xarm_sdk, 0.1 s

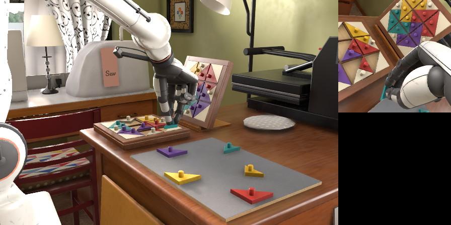R 560 263 94, 3 0 -100, 81 59 2, 0, tips 22 56 177, 34 76 178, 8 79 178, -14 60 80, -31 60 72. Camera 89 -664 371, 44 87 -24, 89 -45 0
arm.set_servo_cartesian([560.2, 263.0, 94.2, 178.8, 1.2, 125.8])
arm.set_gripper_position(3)
arm.move_thumb(21.8, 55.6, 176.7)
arm.move_index(33.7, 76.1, 177.6)
arm.move_middle(8.3, 78.6, 178.1)
arm.move_ring(-14.0, 60.3, 79.6)
arm.move_little(-31.1, 59.7, 72.4)

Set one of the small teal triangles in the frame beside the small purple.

arm.set_servo_cartesian([544.4, 309.9, 94.2, 178.6, 0.0, 139.5])
arm.set_gripper_position(0)
arm.move_thumb(21.1, 63.5, 174.3)
arm.move_index(33.0, 73.5, 176.5)
arm.move_middle(8.6, 73.6, 175.9)
arm.move_ring(-14.2, 60.6, 79.1)
arm.move_little(-30.6, 59.7, 72.4)
